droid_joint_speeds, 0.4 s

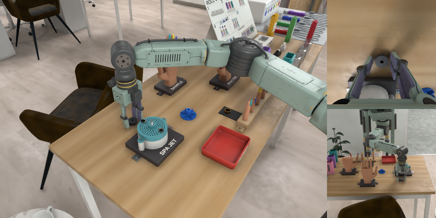R joints 35 96 -87 72 94 -94 -131, 847 7 22, 0 0 -100, -21 -98 0, 44. Torso joints 601. Base. Camera 462 513 579, 35 -69 -64, -90 -44 -3

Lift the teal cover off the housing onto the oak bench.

[0.15, 0.18, 0.12, 0.27, -0.02, 0.10, 0.13, 0.66, 0.000, 0.000, 0.000, 0.000]
